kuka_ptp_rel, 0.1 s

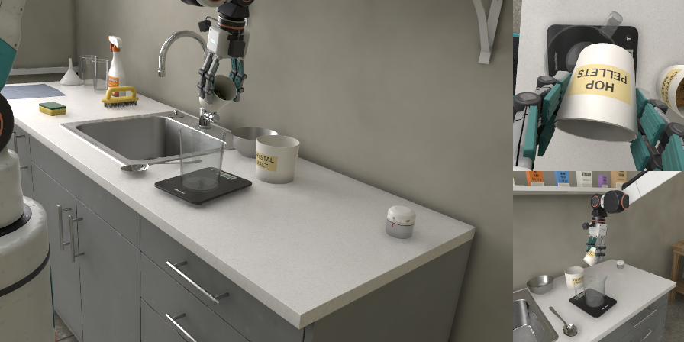R joints -6 20 116 11 88 -81, 625 108 267, 1 19 -98, 100 -7 0, 67. Torso joints 196. Camera -135 -877 514, 64 69 -34, 75 -65 7

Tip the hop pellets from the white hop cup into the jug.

PTP_REL {A1 -0.54, A2 0.29, A3 1.63, A4 4.00, A5 -0.26, A6 -0.64}
GRIP(55.2)
